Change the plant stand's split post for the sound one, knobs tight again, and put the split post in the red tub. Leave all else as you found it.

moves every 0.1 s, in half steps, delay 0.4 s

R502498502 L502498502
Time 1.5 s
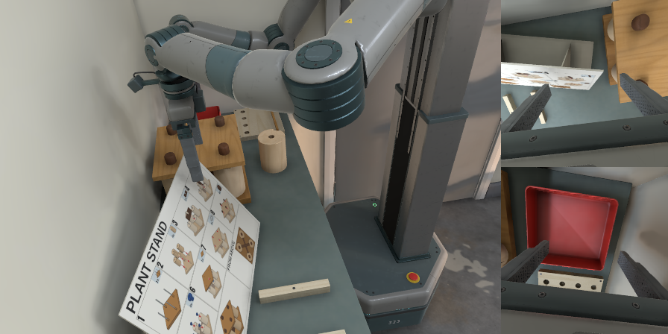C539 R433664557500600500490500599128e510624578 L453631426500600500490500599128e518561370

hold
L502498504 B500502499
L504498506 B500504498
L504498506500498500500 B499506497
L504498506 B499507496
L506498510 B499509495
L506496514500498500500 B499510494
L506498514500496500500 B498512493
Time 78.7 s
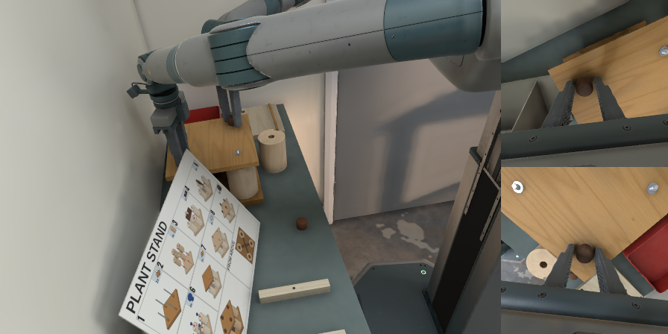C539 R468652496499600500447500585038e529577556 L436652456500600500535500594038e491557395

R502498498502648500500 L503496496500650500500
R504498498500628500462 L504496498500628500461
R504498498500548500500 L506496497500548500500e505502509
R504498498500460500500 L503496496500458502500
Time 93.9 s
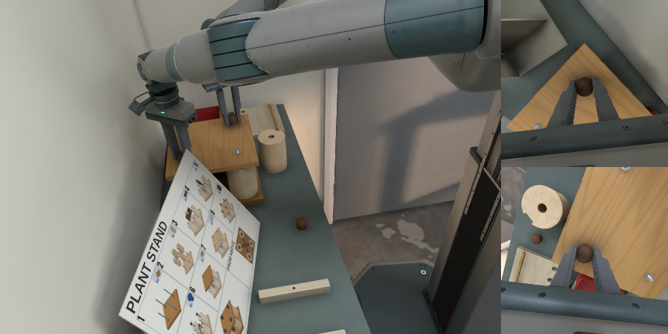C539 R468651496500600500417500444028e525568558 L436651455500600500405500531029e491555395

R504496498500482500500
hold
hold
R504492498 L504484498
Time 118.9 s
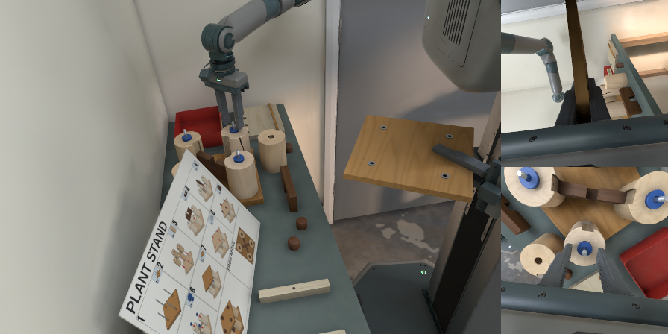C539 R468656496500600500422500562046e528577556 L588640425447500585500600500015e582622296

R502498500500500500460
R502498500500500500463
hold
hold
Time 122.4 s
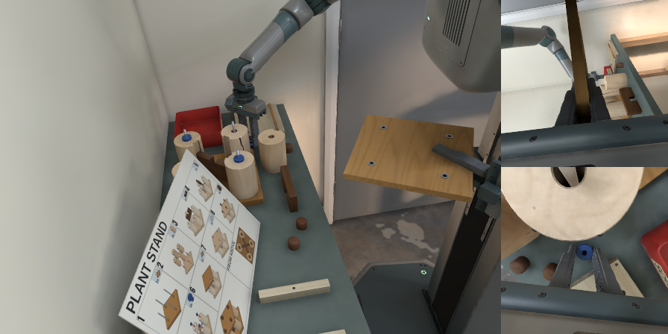C539 R478689518500600500421500562046e541585562 L588640425447500585500600500015e582622296

R502470498
R499450494
R496432484500500500540
R486408465500500500540
R477390444500500500540
R469376427500500500526
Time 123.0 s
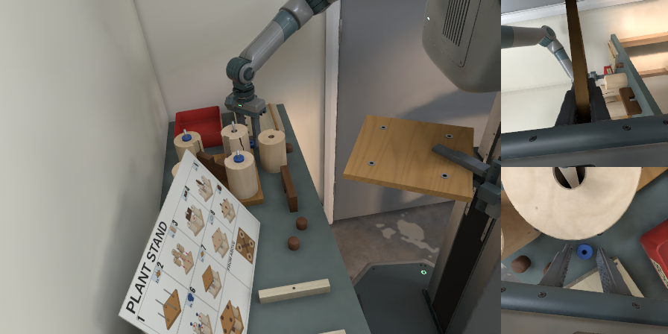C539 R478686518500600500421500562046e542583563 L588640425447500585500600500015e582622296

R464370418
R464374418e438464471
R469386427
R477412442
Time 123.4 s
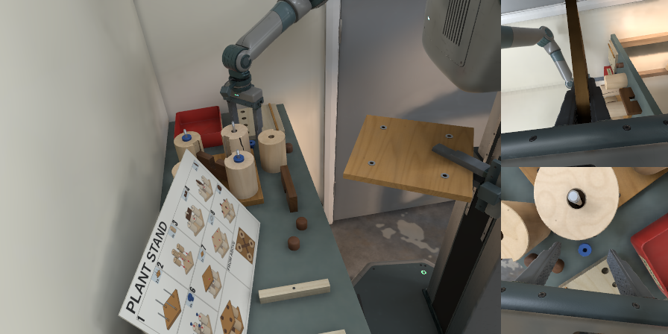C539 R476672513500600500422500562102e538578563 L588640425447500585500600500015e582622296

R485438459
R493464477
hold
hold
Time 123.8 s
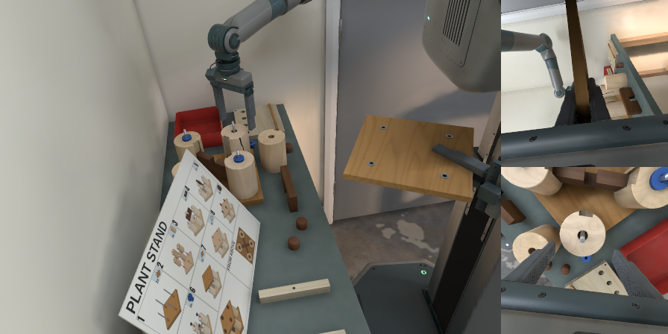C539 R470653500499600500422499562105e529573559 L588640425447500585500600500015e582622296

hold
hold
R502510500
R502526500
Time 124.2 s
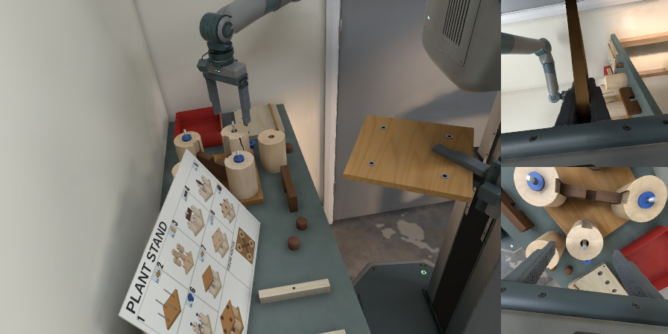C539 R468647496500600500422500562105e527572557 L588640425447500585500600500015e582622296

R502558500
R502584500
R502604498
R502608500
R502590500
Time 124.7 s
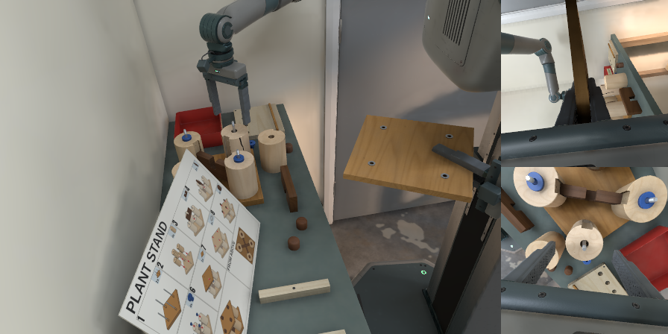C539 R468649496500600500422500562105e527574557 L588640425447500585500600500015e582622296

R502564500
R502534500
hold
hold
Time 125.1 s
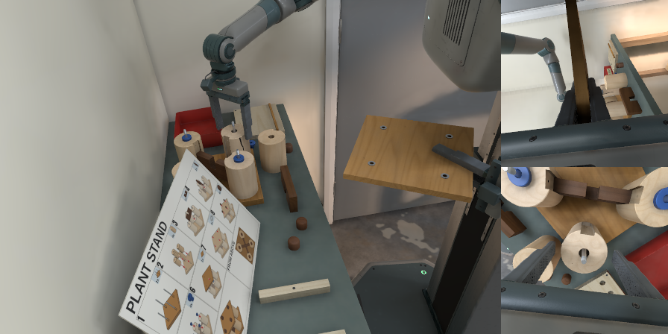C539 R468665496500600500421500562105e528581553 L588640425447500585500600500015e582622296

R502498500500500500460
R502498500500500500460
R502498500500500500460
R502498500500500500490
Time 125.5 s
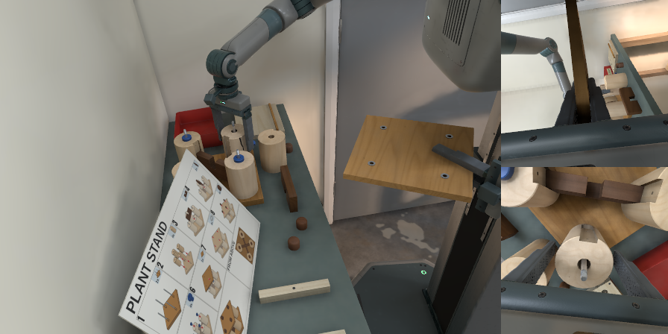C539 R468672496500600500421500562105e529583552 L588640425447500585500600500015e582622296

R502498500500500500490
R502498500500500500490
hold
hold
hold
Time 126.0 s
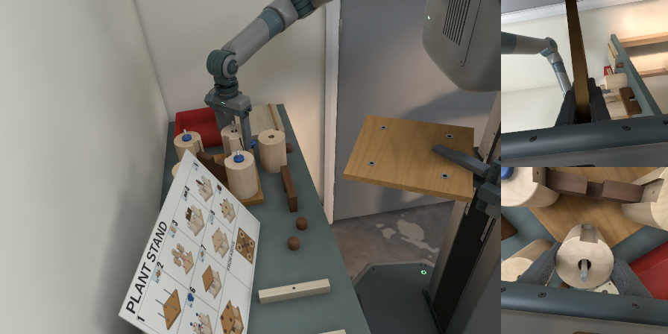C539 R468672496500600500421500562083e529583552 L588640425447500585500600500015e582622296

hold
R502484500
R502468500
R500436498
R502404498e490456519
R500372498e489442524
R502352500e487434524
R502344500e486434520
R504350500e486436516
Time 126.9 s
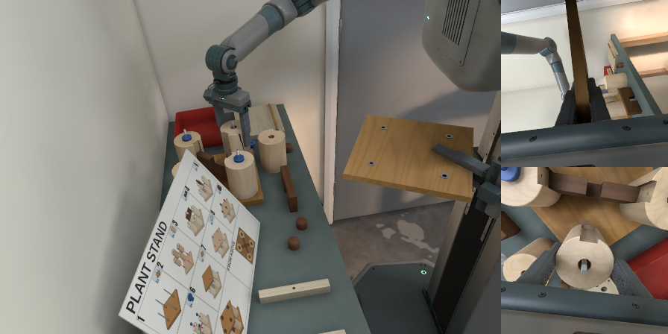C539 R468665496500600500421500562083e528580554 L588640425447500585500600500015e582622296

R504370498e487446512
R502398502500502500500e489456507
R492436513500510500500e493470505
R479470529500522500500
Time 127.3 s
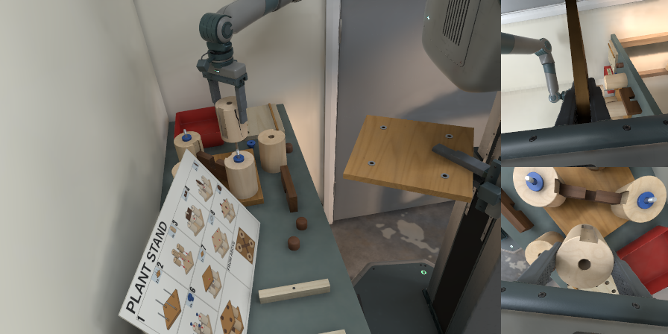C539 R468641497500600500422500562083e527570558 L588640425447500585500600500015e582622296

R462504553500538500500
R447530575500554500500
R435552592500566500500
R426566604500574502500
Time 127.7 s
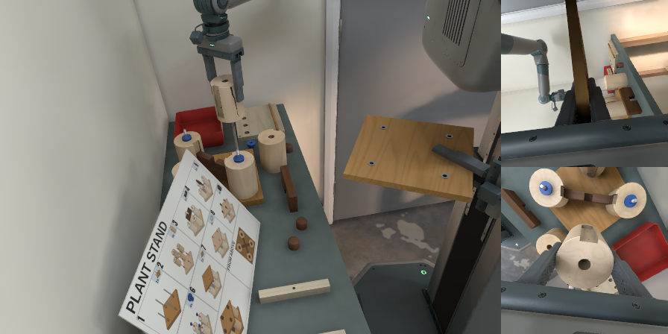C539 R467629498500600500424500565083e526564559 L588640425447500585500600500015e582622296

R424574608502576502500
R423580610502578502500
R423580610502578502500
R424580608502576502500
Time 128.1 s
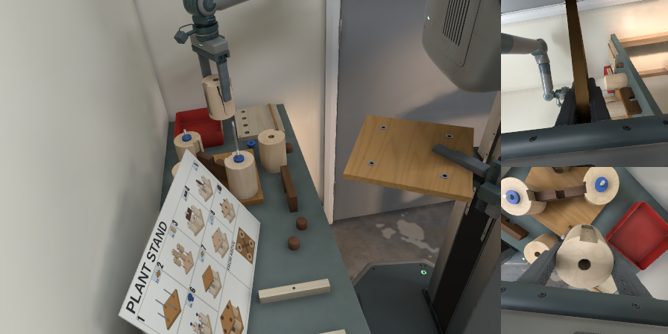C539 R457636511501600499450501586083e527566560 L588640425447500585500600500015e582622296

R431572599502570502500
R442562586502560502500
R457546564502546502500
R471530542502532502500
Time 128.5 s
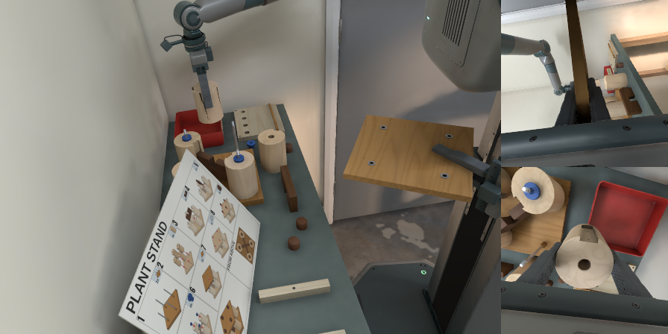C539 R444649529501600499490501600083e524571555 L588640425447500585500600500015e582622296

R485514522
hold
hold
hold
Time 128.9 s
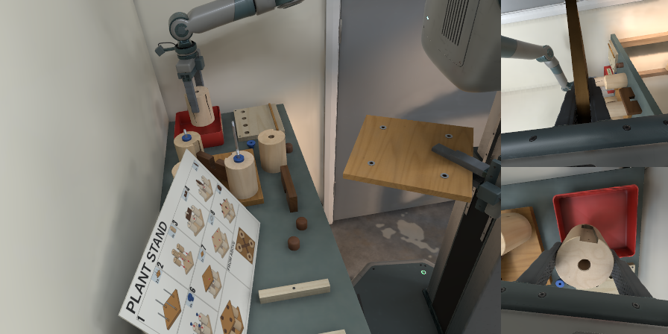C539 R436659541501600499520500598083e519574548 L588640425447500585500600500015e582622296

hold
hold
hold
hold
R503494496
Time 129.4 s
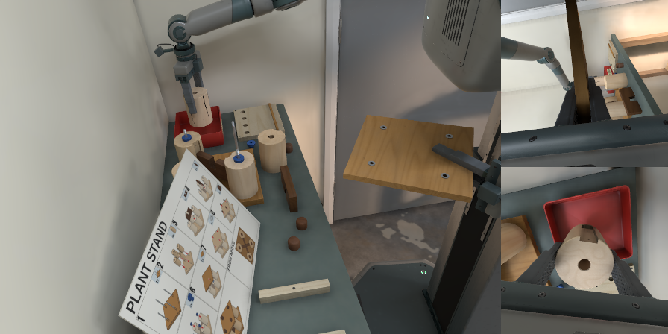C539 R435660542500600500523500597083e518575547 L588640425447500585500600500015e582622296

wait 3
R502506500
R502520500
R502546498
R502564498e486524469
R502568498e486526465
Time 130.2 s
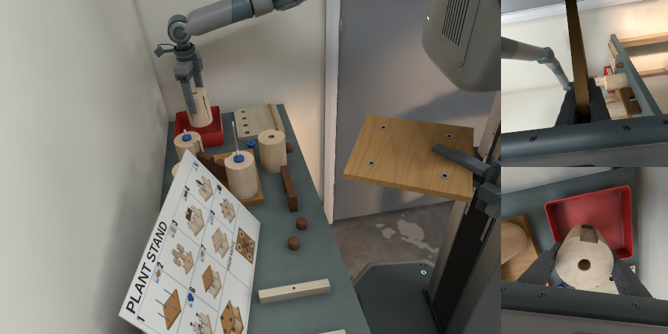C539 R435659542500600500523500597083e518575547 L588640425447500585500600500015e582622296

R504562500e486524467
R504546500
R504532500
hold
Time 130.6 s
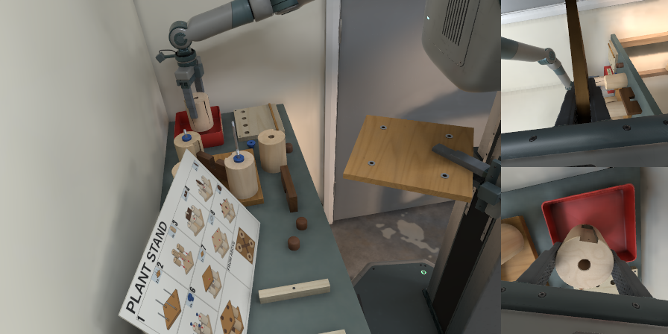C539 R435667542501600500523500597083e517578543 L588640425447500585500600500015e582622296

R502504500
hold
hold
hold
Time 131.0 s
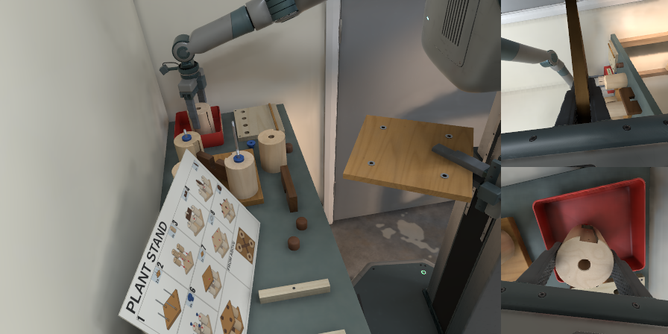C539 R435676542500600500523500597083e516581540 L588640425447500585500600500015e582622296

R502498498500500500516
hold
hold
hold
R504490498
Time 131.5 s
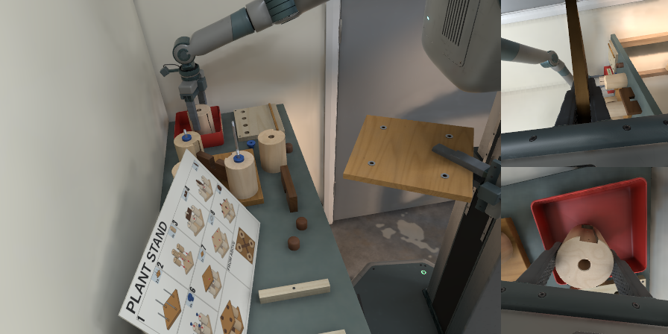C539 R435676542500600500523500597083e515581540 L588640425447500585500600500015e582622296

R504476500
R504450500
R502418500
R509396493500504500505
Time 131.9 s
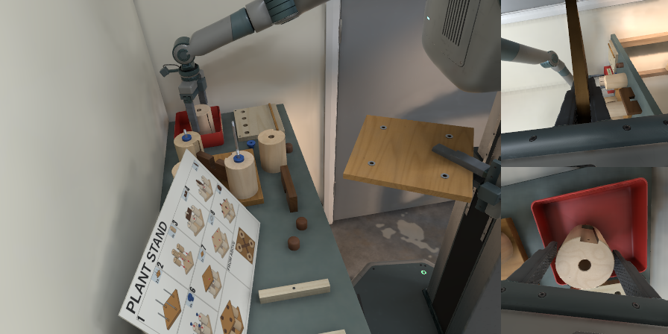C539 R434676542500600500523500597099e515581539 L588640425447500585500600500015e582622296

R522386481500512500500
R550400462500524500500e542462565
R579420438500540500500
R605446417500552500500
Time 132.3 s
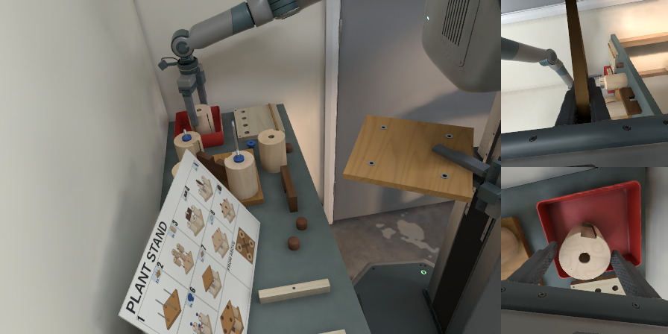C539 R435666542500600500523500597104e517577545 L588640425447500585500600500015e582622296

R621466403498562498500
R628476396498566498500
R632482393498568498500
R632484391498568498500
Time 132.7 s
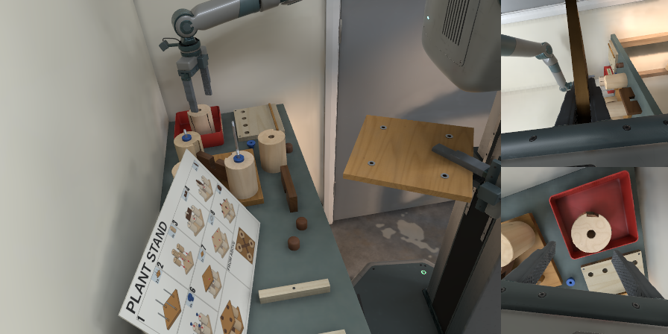C539 R444652534499600501540499592104e526573556 L588640425447500585500600500015e582622296

R632486391498568498500e539516520
R632486393498568498500
R632486393498568498500
R625496398498564498500
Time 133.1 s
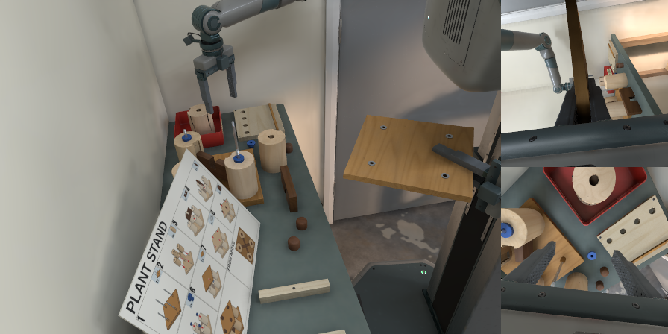C539 R464649518499600501570500571104e536575563 L588640425447500585500600500015e582622296

R612510408498558498500
R586534429498544498500
R557560453498528498500
R531570474
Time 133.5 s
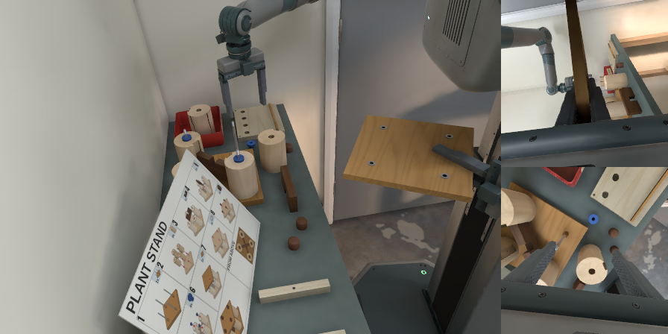C539 R485647501499600501591500541104e541578565 L588640425447500585500600500015e582622296

R515564490500506498500
R505544495
R504524498
hold
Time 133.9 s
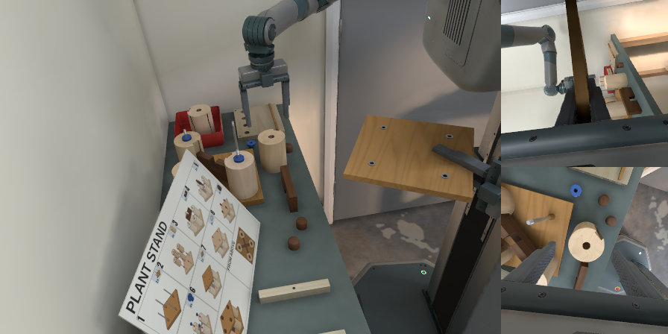C539 R496654492500600500598500522104e543586562 L588640425447500585500600500015e582622296

hold
hold
hold
hold
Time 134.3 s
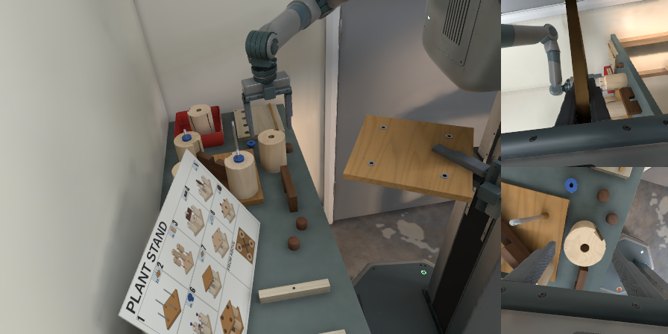C539 R496660492500600500598500520104e544588561 L588640425447500585500600500015e582622296

hold
R500498502
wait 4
R504506498
R504518498500498500500
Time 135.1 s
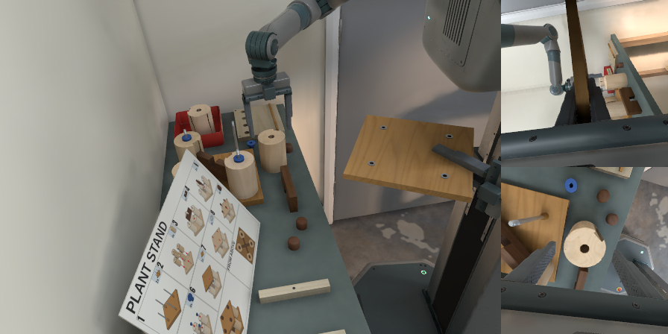C539 R496660492500600500598500521104e544588561 L588640425447500585500600500015e582622296

R504540498
R504556500e505516493
R502570500
R502572500
R502560500
R502542500
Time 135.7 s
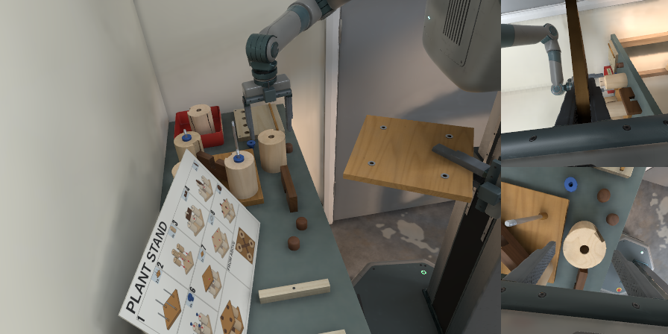C539 R496664492501600500598499521104e545590560 L588640425447500585500600500015e582622296

R502522500
hold
R502502500
R502500500500500500460
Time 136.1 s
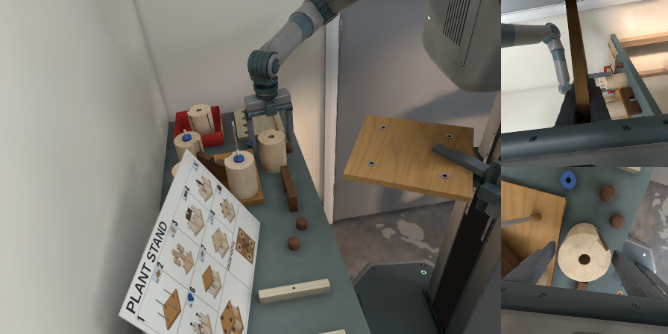C539 R496675492501600500598499521104e546594558 L588640425447500585500600500015e582622296

R502498500500500500460
R502498500500500500460
R502498498500500500490
R502498498500500500490
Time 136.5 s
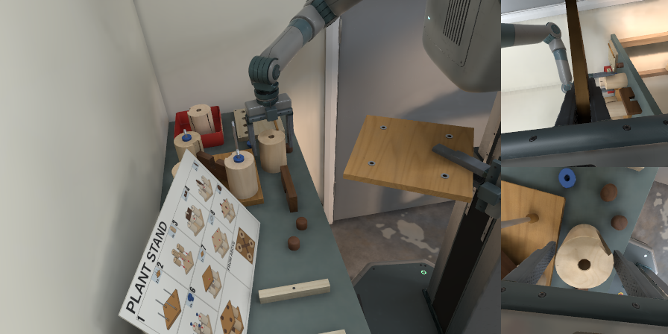C539 R496677492500600500598499521104e546594558 L588640425447500585500600500015e582622296

R502498498500500500490
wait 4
R502484500
R502466500
R502432500
R502402500500498500500
R498378498500488500500
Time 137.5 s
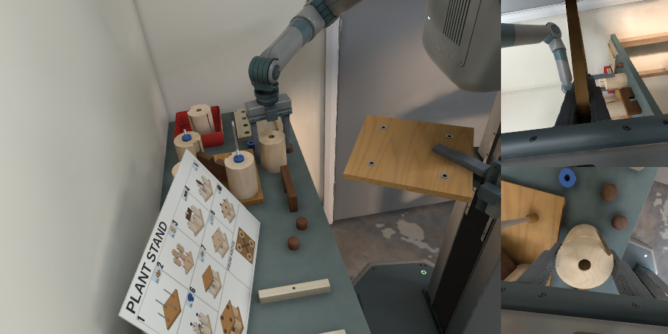C539 R496677492501600500598499521083e546594558 L588640425447500585500600500015e582622296

R492372497500472500500e468442518
R481380492500438500500e457438511
R469396490500404500500e448438502
R460416487500378500500
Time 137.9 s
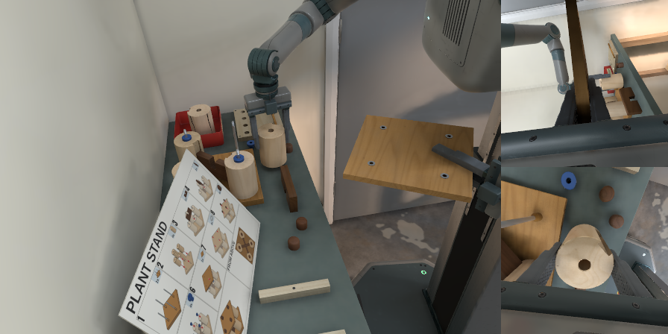C539 R496667492501600500598499522083e545590560 L588640425447500585500600500015e582622296

R456434485500364500500
R456448485500360500500
R456458485500358500500
R456464485500360500500
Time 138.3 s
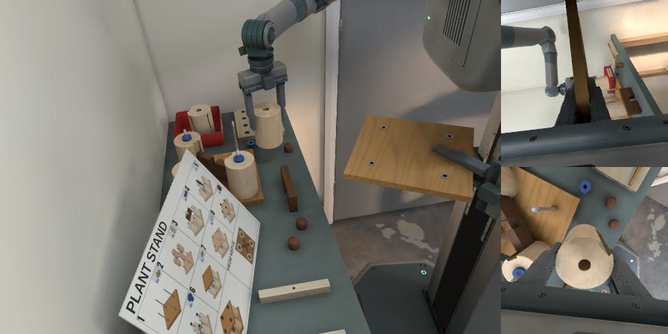C539 R493649491500600500584500555083e538580562 L588640425447500585500600500015e582622296

R456468485500360502500
R456470483500360502500e460464483
R456472485500358502500e459462481
R456472485500358500500
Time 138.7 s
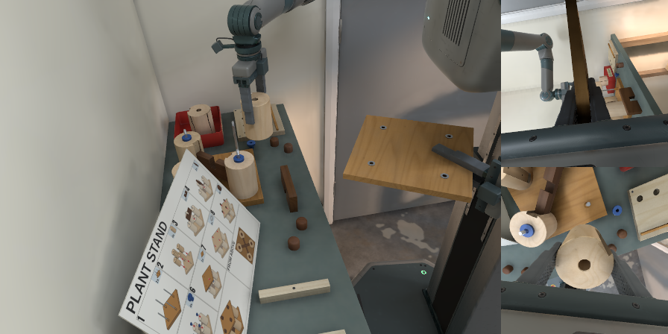C539 R485641489500600500521499598083e531574559 L588640425447500585500600500015e582622296

R456472485500358500500
R456472485500362500500
R460474487500372502500
R468478488500396502500
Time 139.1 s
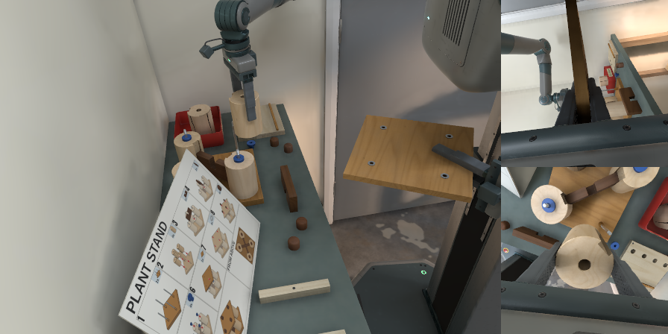C539 R478637486500600500446500584083e524569556 L588640425447500585500600500015e582622296

R479484492500426502500
R489488495500458500500
R496492498500480500500
hold
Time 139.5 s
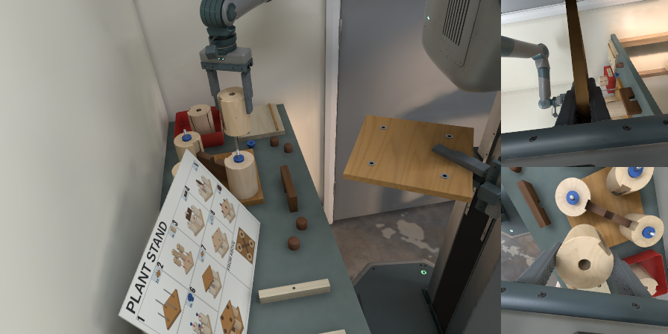C539 R471633484500600500403500524083e519564553 L588640425447500585500600500015e582622296

hold
hold
R501496512
R503498526500498500500
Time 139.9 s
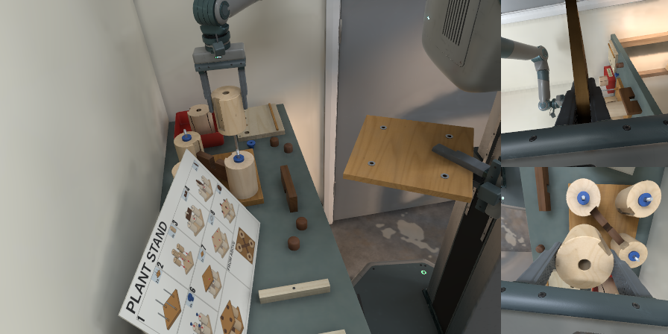C539 R468632483500600500400500499083e518563552 L588640425447500585500600500015e582622296

R502498548
R502498564
R502498564
R502500552
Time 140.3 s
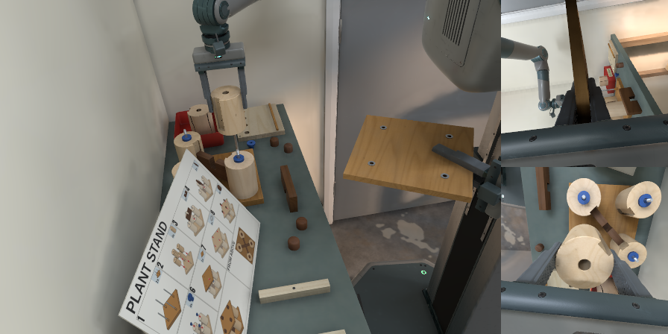C539 R468632485500600500400500499083e519563553 L588640425447500585500600500015e582622296

R504510532
R502522514e507502505
R502544504
R502564498
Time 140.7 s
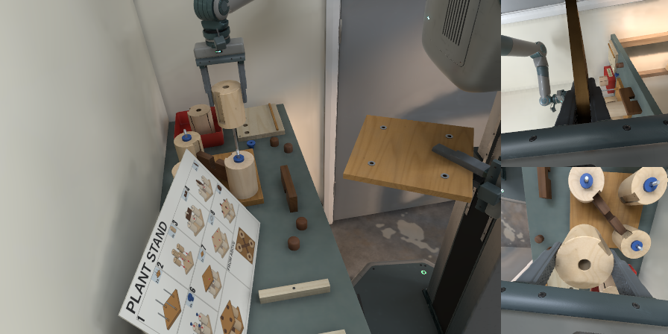C539 R468632494500600500400500498083e524562559 L588640425447500585500600500015e582622296

R502596498
R502618500
R504622500
R504610500
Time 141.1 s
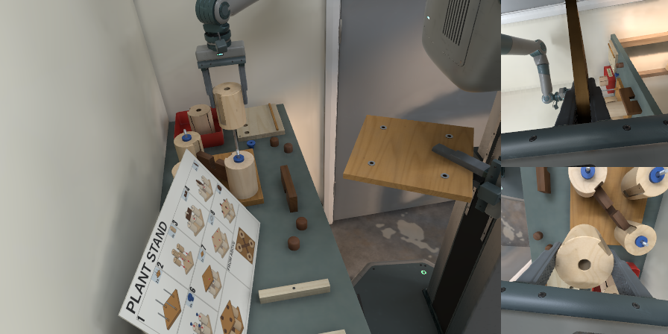C539 R468638496500600500400500498083e525564559 L588640425447500585500600500015e582622296

R504584500
R504562500
R502546500
R502540500
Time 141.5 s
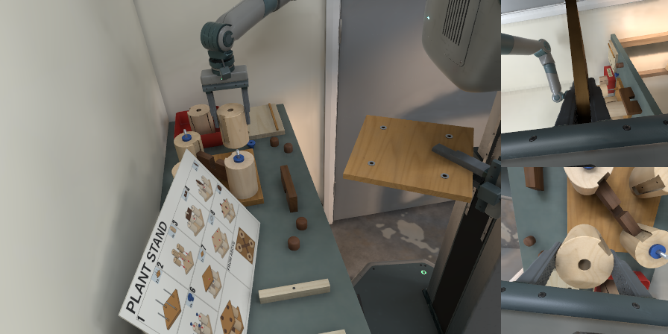C539 R468658496500600500400500498083e526573556 L588640425447500585500600500015e582622296

R502534498
R502530500
R502518500
R502508500
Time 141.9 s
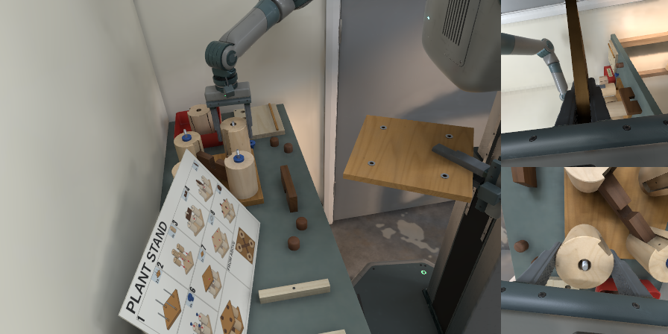C539 R468667496500600500400500498083e527577554 L588640425447500585500600500015e582622296

hold
hold
hold
R502498500500500500517
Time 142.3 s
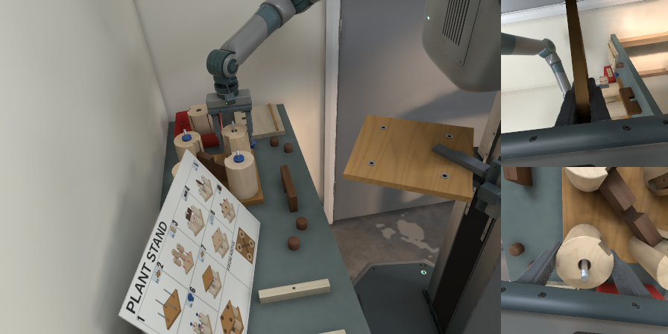C539 R468672496500600500400500498083e527579553 L588640425447500585500600500015e582622296

hold
hold
hold
hold
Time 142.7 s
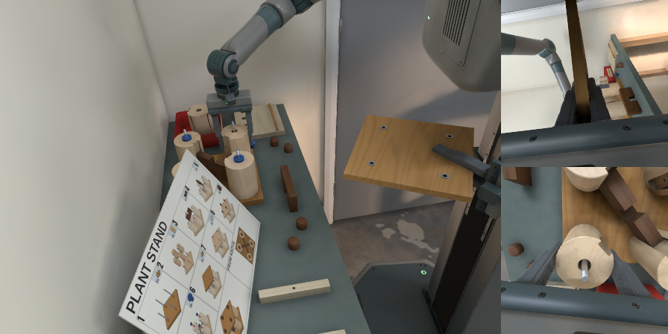C539 R468672496500600500400500498089e527580553 L588640425447500585500600500015e582622296

R502486500e494488503
R502468500
R502436500
R504408500
R504386502
R507382509500502500460
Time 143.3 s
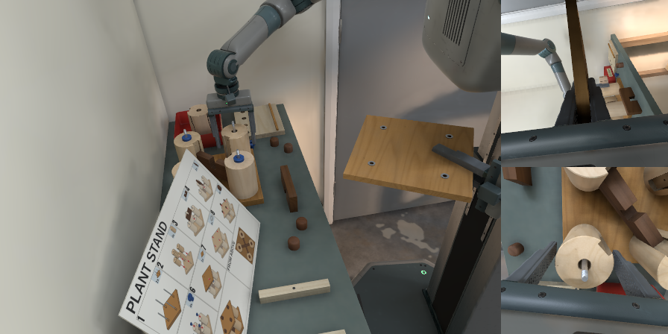C539 R468671496500600500400500498100e526578554 L588640425447500585500600500015e582622296

R513410525500504500460
R521450544500506498460
R534506566500510498482
R540550582500512498500
